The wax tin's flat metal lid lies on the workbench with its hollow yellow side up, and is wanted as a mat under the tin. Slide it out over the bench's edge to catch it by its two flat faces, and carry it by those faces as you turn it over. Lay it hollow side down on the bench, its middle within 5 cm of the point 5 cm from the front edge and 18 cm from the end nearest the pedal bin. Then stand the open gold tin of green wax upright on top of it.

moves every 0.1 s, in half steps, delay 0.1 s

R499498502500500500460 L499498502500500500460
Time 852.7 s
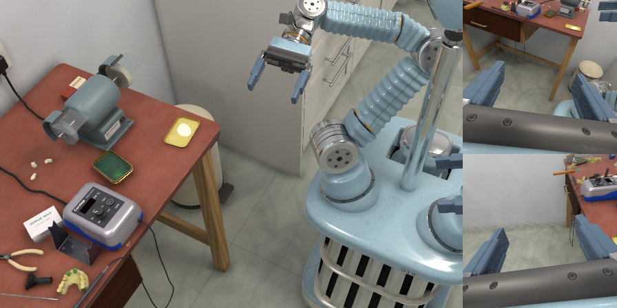C551 R509713460457525413410495543094e608723500 L584713394407530519521504598094e703728415

R490502502501500498460 L489502507504500498460
R479508503503500497460 L474508515511500496460
R459518508505502497460 L447520531522500495500
R441528510508502494460 L422530549532500493500
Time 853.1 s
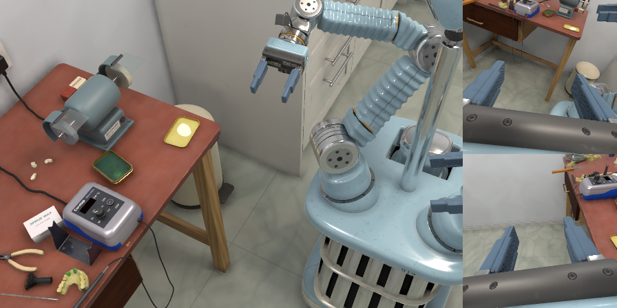C551 R505715461457527414410496543050e605721500 L578715398407530521521496598081e701726415

R426538513509504492470 L400540562542500491460e448454472
R416540515512504492500 L393542567546500489464e436450461
R416540515512504492500 L392544568549500489500
R416540515512504492500 L389544569549500489500
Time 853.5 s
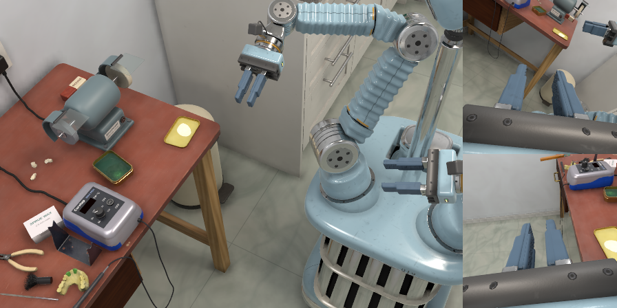C551 R490722463457535417411497545020e596714502 L560723409409529530520468593032e692718410

R416540515512504492500 L389544569549500489500
R417540514512504492500 L391542570547500490500
R419542515512504492500 L391542570547500490500
R422540515512504492500 L390542567547498490500
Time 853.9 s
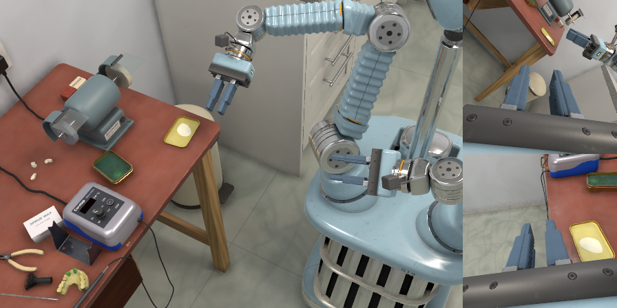C551 R471732466458546422412499547020e575704503 L533734425412523541516433573031e663703406

R429538516511504493500 L390540564547498490500
R439538513511504493500 L390538564547498490500
R450540510508504494500 L390538567549500492500e348492565
R459538508507504495500 L390538567549500492500e351508565
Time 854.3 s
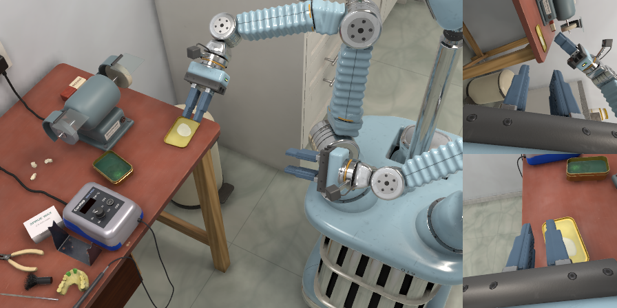C551 R457741469459554426413500549020e560701502 L510743438413515546509412546031e632697417

R471530507505502497500 L392538566547500490500e359522558
R480518504505502497500 L397534562546498492500e370532547
R490508502 L408528556542498494500e390536537
L419520549536500494500e409538530
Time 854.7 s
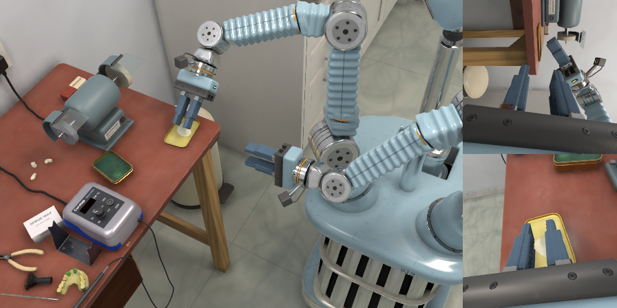C551 R452746470459557429413500550020e555700501 L490751450413506549503402519031e611701426

L438512539528500495500
L460506526518500497500
L480498514511500499500
L492496506
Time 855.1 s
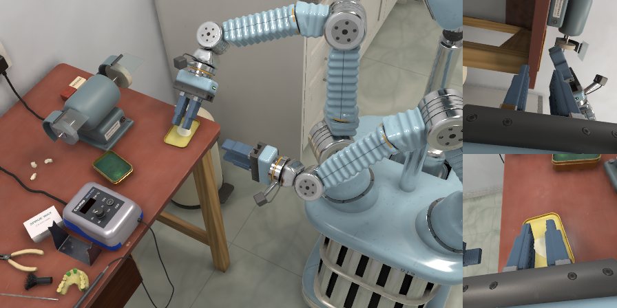C551 R452747470459557429413500550020e555700501 L479754456413501550500400501031e596708430

hold
hold
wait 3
R503494500 L504492501
hold
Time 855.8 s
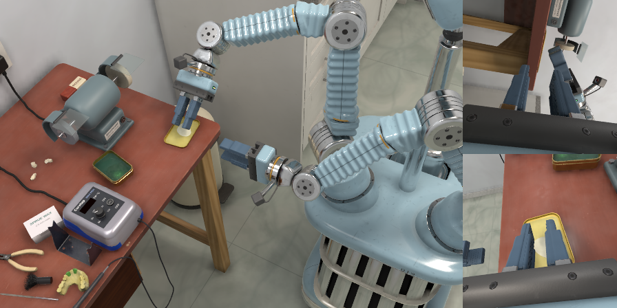C551 R452747470459557429413500550020e555700501 L478754457413500550500400500031e595708430

hold
R503496500
hold
hold
R503506500
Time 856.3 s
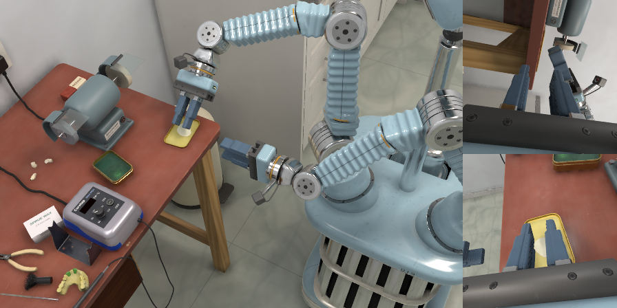C551 R452746470459557429413500550020e555700501 L478754457413500550500400500031e595708430

R504516501
R504522501
R506520500
R508514496
